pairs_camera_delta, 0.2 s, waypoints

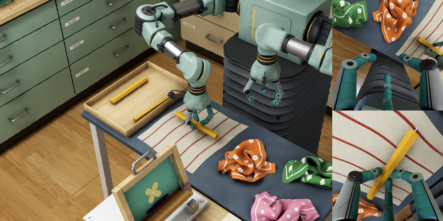R 112 43 1888, 5 74 67, 68 -52 53, 19, tips 0 -22 146, 11 10 143, -12 10 143. L 315 -43 1722, 5 75 66, -95 23 -18, 60, tips 0 38 147, 33 -19 147, -32 -19 147. Base. Camera 1324, -5 -75 -66

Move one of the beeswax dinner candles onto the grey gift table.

R: position x=+1 y=+5 z=+4 rotation rx=-0.1 ry=+0.1 rz=+0.1 grip=-15 thumb thumb_x=+0 thumb_y=+11 thumb_z=-4 index index_x=-4 index_y=-6 index_z=-3 middle middle_x=+4 middle_y=-6 middle_z=-3 | L: rotation rx=+0.0 ry=+0.0 rz=+0.0 grip=+1 thumb thumb_x=+0 thumb_y=+0 thumb_z=+1 index index_x=+0 index_y=+0 index_z=+0 middle middle_x=+0 middle_y=+0 middle_z=+0 | base forward=+0 left=+0 turn_left=+0.0
